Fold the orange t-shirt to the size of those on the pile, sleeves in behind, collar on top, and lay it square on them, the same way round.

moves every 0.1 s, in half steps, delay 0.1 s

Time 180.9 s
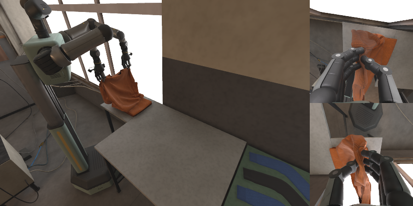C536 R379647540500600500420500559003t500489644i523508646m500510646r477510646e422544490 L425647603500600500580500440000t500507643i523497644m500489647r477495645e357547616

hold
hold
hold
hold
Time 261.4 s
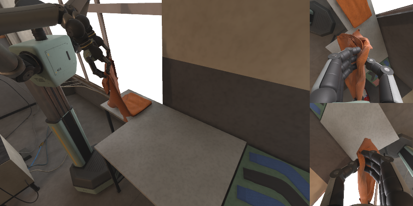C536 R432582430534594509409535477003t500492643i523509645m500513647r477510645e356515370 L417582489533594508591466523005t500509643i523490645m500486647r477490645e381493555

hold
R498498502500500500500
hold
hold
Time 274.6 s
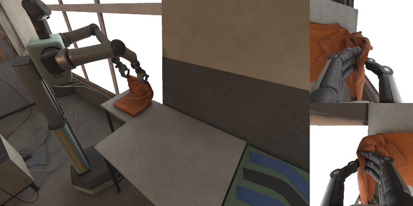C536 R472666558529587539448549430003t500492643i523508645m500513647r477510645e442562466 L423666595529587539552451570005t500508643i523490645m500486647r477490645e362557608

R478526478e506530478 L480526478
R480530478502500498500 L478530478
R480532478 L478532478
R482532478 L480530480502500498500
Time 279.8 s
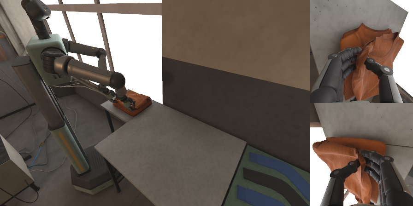C536 R441713520530587540449550430003t500492643i523508645m500513647r477509645e440598435 L393713556530587540552450569005t500508643i523490645m500486647r477490645e373603583

R492506490e492514484 L490508490
R494506490 L492506490
R494504494 L494502494
L496500498
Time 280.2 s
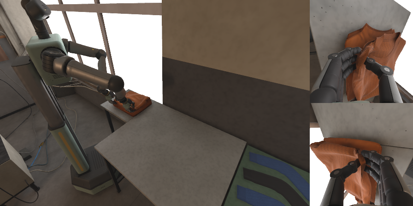C536 R440715517530587540448550430003t500492643i523508645m500513647r477509645e439600433 L392715554530587540552450569005t500508643i523490645m500486647r477490645e373605581

hold
hold
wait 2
L496500502
hold
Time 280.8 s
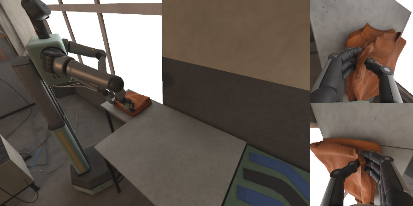C536 R440715517530587540448550430003t500492643i523508645m500513647r477509645e439600433 L391715554530587540552450569005t500508643i523490645m500486647r477490645e373605581

hold
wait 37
R494500496 L494498498
R492500494 L494500494
R494500496t500503499i500500501m500495498r500499500 L494500494t500497499i500501500m500505499r500501500
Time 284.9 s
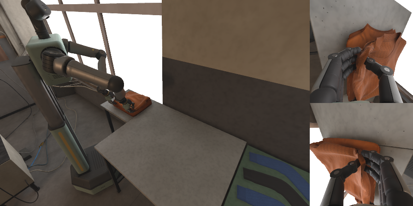C536 R439715517530587540448550430003t500492643i523508645m500513647r477509645e438600432 L391715554530587540552450569005t500508643i523490645m500486647r477490645e373605581

Rt500496501i500504501m500499499r500503501 Lt500503501i500498501m500502500r500498501
Rt500492501i500506501m500502499r500505501 Lt500508502i500495501m500500499r500496501
Rt500491502i500506501m500502500r500505501 Lt500508502m500499500r500496501
Rt500492501 Lt500507502i500497501m500499500
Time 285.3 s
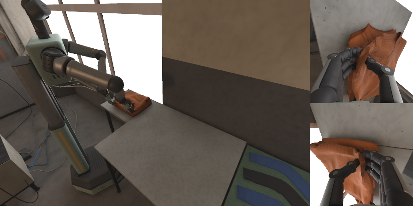C536 R439715516530587540448550430010t500486644i523513646m500514646r477513646e438600432 L391715553530587540552450569011t500514644i523486646m500485646r477487646e373605581

Rt500496500 Lm500499500r500498500
Rt500496500i500504500m500503500r500504500 Lt500504500i500497500m500497500r500496500
R498496500t500499500i500502500m500502500r500502500 Lt500501500i500499500m500499500r500498500
R496494500t500496500i500505500m500505500r500505500 L496496500t500503499i500496500m500496500r500496500
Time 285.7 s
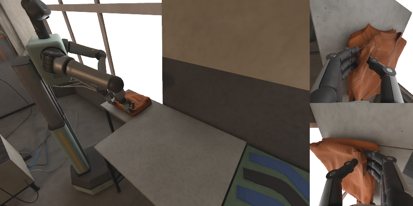C536 R439715516530587540448550430017t500482645i523517647m500517647r477517647e438600432 L391715553530587540552450569017t500518645i523484647m500483647r477483647e373605581

R496494498t500498500i500502500m500502500r500502500 L496494500t500501500i500499500m500499500r500499500
R496492498t500495500i500504500m500505500r500505500 L496492498t500504500i500496500m500496500r500496500
R494490496t500498500i500501500m500501500r500501500 L494490496t500501500i500499500m500499500r500499500
R492488496t500496500i500504500m500504500r500504500 L494488494t500505500i500496500m500496500r500496500e506492494
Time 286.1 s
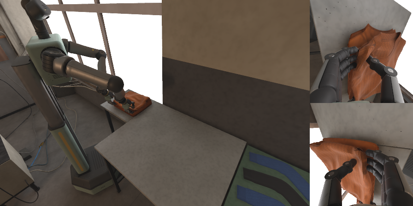C536 R439714516530587540448550430025t500478645i523520647m500521647r477520647e439600431 L390714553530587540552450569022t500521645i523481647m500481647r477481647e373605581

R492486494t500498500i500502500m500501500r500501500 L494484494t500501500i500499500m500499500r500499500e508490492
R492480492t500495500i500505500m500505500r500505500 L492480492t500504500i500496500m500496500r500496500e510488488
R490476490t500499500i500501500m500501500r500502500 L488476490t500501500i500499500m500499500r500499500e514480490
R488470486500500502500t500496500i500504500m500504500r500504500 L486470488498498500500t500504500i500496500m500496500r500496500e518470486
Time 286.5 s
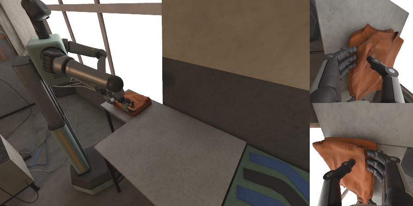C536 R438710514530587540448550430031t500475645i523524647m500524647r477524647e439598428 L389710551530587540552450569028t500524645i523478647m500478647r477478647e375602578

R484464484498500504500t500499500i500501500m500501500r500501500 L484464486496498502500t500501500i500499500m500499500r500499500e522458482
R482456482494500504500t500495500i500505500m500505500r500504500 L482458482496500504500t500504500i500496500m500496500r500496500e524450482
R482452480492500504500t500499500i500501500m500501500r500501500 L480452480494500506500t500501500i500499500m500499500r500499500e524438484
R480448478492500506500t500496500i500504500m500504500r500504500 L480448478492500506500t500504500i500496500m500496500r500496500e524428480
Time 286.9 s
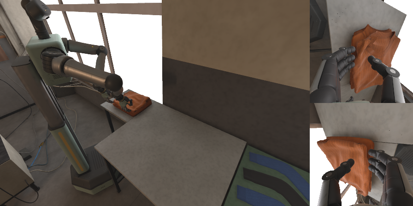C536 R435701510528589537447546429037t500472645i523527647m500527647r477527647e439592424 L386701547528589537553454572034t500526645i523475647m500475647r477475647e380591574

R480446478492500506500t500499500i500501500m500501500r500501500 L480448478492500506500t500501500i500499500m500499500r500499500e518432484
R480448476490500506500t500496500i500504500m500504500r500504500 L478448478494500506500t500504500i500496500m500496500r500496500e514440488
R482452480490500504500 L480452480494500506500t500505500i500495500m500496500r500495500e512438488
R488472488494500502500 L486472488496500504500r500496500e506462492
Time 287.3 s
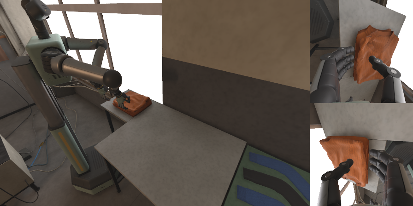C536 R431690505524592532445540426043t500469645i523530647m500530647r477530647e440585421 L382690542524592532555460574040t500529645i523472647m500472647r477471647e384577570

R494490498
L498498500
hold
R498498500
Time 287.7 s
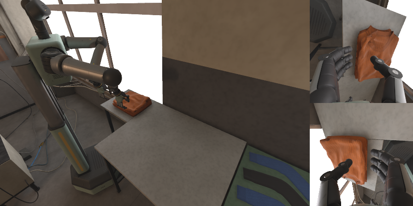C536 R431689505523592531445539426045t500468645i523531647m500531647r477531647e440584421 L382689542523592531555461574045t500532645i523469647m500470647r477469647e384575570

hold
R500494502t500498500i500501500m500501500r500502500 L496496502t500502500i500499500m500498500r500498500
R502488506 L498490504498500500500
R508480512498500502500t500497500i500503500m500503500r500503500 L502482508498500502500t500503500i500498500m500497500r500497500
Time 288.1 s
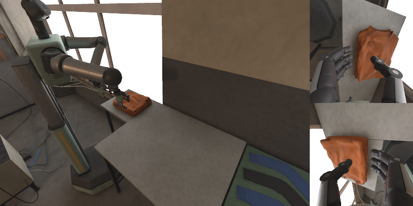C536 R431688505524592531445539426047t500467645i523531647m500531647r477532647e441583421 L382688542523592531555461574047t500533645i523468647m500468647r477468647e384575571

R510474518t500496500i500504500m500504500r500503500 L502474512498500502500t500503500i500497500m500497500r500497500
R516466524498500502500t500497500i500503500m500503500 L504466516496500502500
R520460528496500502500t500495500i500505500m500505500r500505500 L506460520496500504500t500505500i500495500m500495500r500495500
R524456532496500502500t500497500i500502500m500502500r500502500 L508456522496500504500t500503500i500498500m500498500r500498500
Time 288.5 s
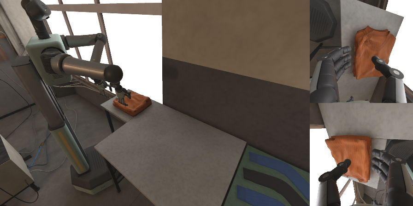C536 R435682510522593529445537425054t500464645i523535647m500535647r477535647e442579426 L383682545521593529556464575053t500536645i523465647m500465647r477465647e382568578

R526454536496500502500t500495500i500505500m500505500r500505500 L510454526494500504500t500505500i500495500m500495500r500495500
R528454540496500502500t500498500i500502500m500502500r500502500 L512454528494500504500t500502500i500498500m500498500r500498500
R530458542494500502500t500495500i500505500m500505500r500505500 L514456528494500504500t500505500i500495500m500495500r500495500
R530462542494500502500t500497500i500502500m500502500r500502500 L514458530494500504500t500502500i500498500m500498500r500498500e466456548
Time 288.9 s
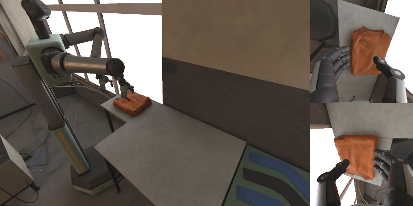C536 R442672518520594527444533424061t500460645i523539647m500539647r477539647e444573433 L386672551518595525557469577060t500540645i523462647m500462647r477461647e376559590

R530468544496500502500t500494500i500505500m500505500r500505500 L514460532494500504500t500505500i500495500m500495500r500495500
R530474544498500504500t500498500i500502500m500502500r500502500 L514464532496500504500t500503500i500498500m500498500r500498500
R530478544496500504500t500495500i500505500m500505500r500505500 L514466532496500504500t500506500i500495500m500495500r500495500
R532478546t500498500i500502500m500502500r500502500 L516468532494500504500t500503500i500498500m500498500r500498500
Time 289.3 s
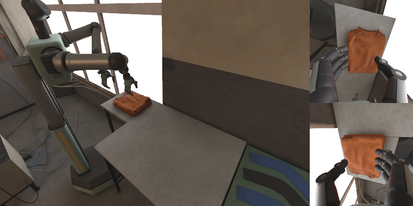C536 R449667528517596524443529423069t500456645i523543647m500543647r477542647e445569443 L390664557515597521558474578068t500544645i523458647m500458647r477458647e368551599

R534480548496500500500t500494500i500505500m500505500r500505500e500486556 L518468536494500504500t500505500i500495500m500495500r500495500
R534482548496500502500t500497500i500502500m500502500r500502500e498486558 L518472538494500504500t500503500i500497500m500497500r500498500
R534482550t500495500i500505500m500505500r500505500e496488556 L520472538494500504500t500506500i500494500m500494500r500495500
R534484548498500502500t500498500i500502500m500502500r500503500 L520474538494500504500t500503500i500497500m500497500r500497500
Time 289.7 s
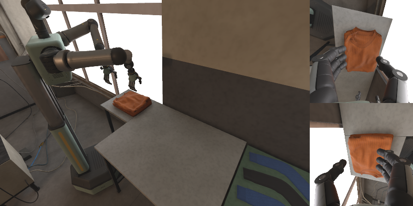C536 R457663539516596521443527423077t500452645i523546647m500546647r477546647e444566454 L394658566512598516558480579077t500548645i523453647m500453647r477454647e359546608

R534482548498500502500t500495500i500505500m500505500r500505500 L522472540494500504500t500505500i500495500m500495500r500494500
R536484550498500502500t500497500i500502500m500502500r500502500 L524474542494500504500t500503500i500498500m500498500r500497500
R538488552496500500500t500494500i500505500m500505500r500505500 L524478544494500504500t500505500i500495500m500495500r500495500
R536490552496500500500t500498500i500502500m500502500r500502500 L524480542496500504500t500502500i500498500m500498500r500498500
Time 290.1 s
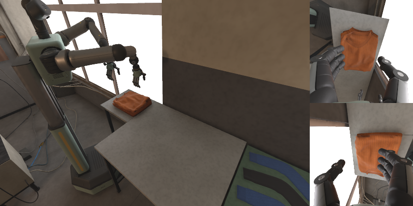C536 R465661550514597519442524422085t500448645i523550647m500550647r477550647e442565467 L400653575509599511559486579085t500552645i523449647m500449647r477449647e351544614

R536490550498500502500t500495500i500505500m500505500r500505500 L522482542496500504500t500505500i500495500m500495500r500495500
R532492544t500498500i500502500m500502500r500502500 L520484538496500504500t500502500i500498500m500498500r500498500
R526494536498500500500t500495500i500505500m500505500r500505500 L518488530496500502500t500506499i500495499m500495499r500495499
R520496526t500498500i500502500m500502500r500502500 L514492522498500502500t500503499i500498499m500498499r500498499
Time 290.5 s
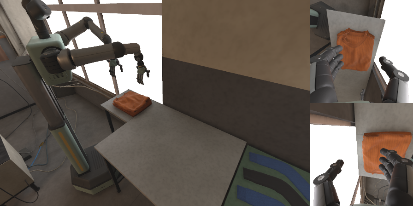C536 R472659560513598517442521421092t500445645i523554647m500554647r477554647e437566481 L405650583506600508559490580092t500556645i523445647m500445647r477445647e347544616

R514498520500502500500t500495500i500505500m500505500r500505500 L510494516t500506500i500495500m500495500r500495500e500496498
R508498510t500492499i500507499m500507499r500507499 L504494508500500500500t500508500i500493500m500493500r500493500e502496496
R502498502500500500500t500489499i500510499m500510499r500510499 L502496502t500510500i500490500m500490500r500490500e502500498
Rt500490500i500511499m500511499r500511499 Lt500509500i500489500m500489500r500490500
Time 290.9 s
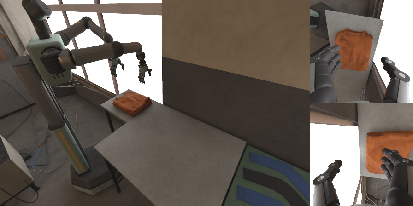C536 R475659563512598516442521421107t500437645i523562647m500562647r477562647e434567487 L406649586506600507559491580108t500564645i523438647m500438647r477437647e347543616

Rt500488500i500509500m500510500r500509500 Lt500511500i500489500m500491500r500489500
Rt500493501i500508500m500508500r500508500 Li500492500m500492500
Rt500495500i500505500m500505500r500505500 Lt500506500m500496500
Rt500497500
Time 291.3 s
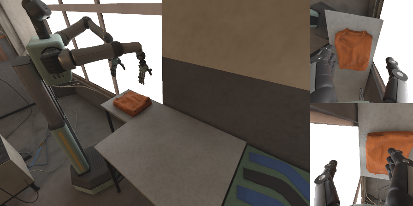C536 R475659563512598516442521421126t500427645i523573646m500573646r477573646e434567487 L406649586506600507559491580126t500574645i523426646m500426647r477426647e347543616

R498498494 L498498496
Rt500498500
R498498494
hold
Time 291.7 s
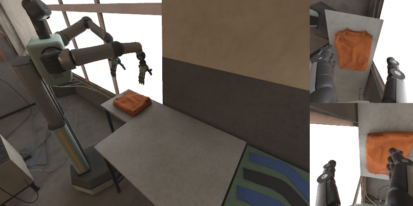C536 R475659563512598516442521421126t500424645i523574646m500574646r477574646e435567486 L406649586506600507559491580126t500576645i523426647m500426647r477426647e347543616

hold
R496506496t500502500i500497500m500498500r500497500
R496514494t500505500i500494500m500494500r500494500
R496522492
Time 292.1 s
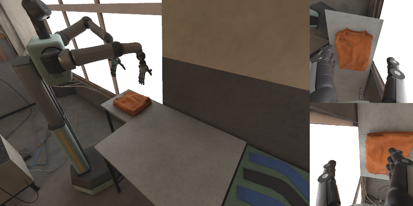C536 R475661563512598516442521421126t500426645i523571647m500571647r477571646e435568486 L406649586506600507559491580126t500576645i523426647m500426647r477426647e347543616

R496528490t500505500i500494500m500494500r500494500 L500498496
R496536488t500507500i500495500m500495500r500495500
R496542488t500509500i500494500m500494500r500494500
R494544490t500510500i500495500m500495500r500495500
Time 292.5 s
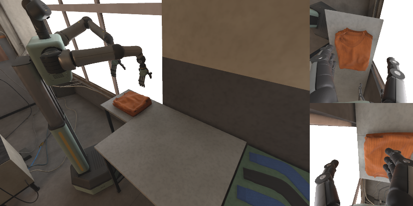C536 R474669561512598516442520421112t500434645i523563647m500564647r477563647e435572485 L406649586506600507559491580126t500576645i523426647m500426647r477426647e347543616

R494544490500500500500t500508499i500494500m500495500r500494500
R494544490t500507499i500492500m500493500r500495500
R496544490t500506499i500494500m500490500r500494500
R496544490500500500500t500506500i500493500m500489500r500492500
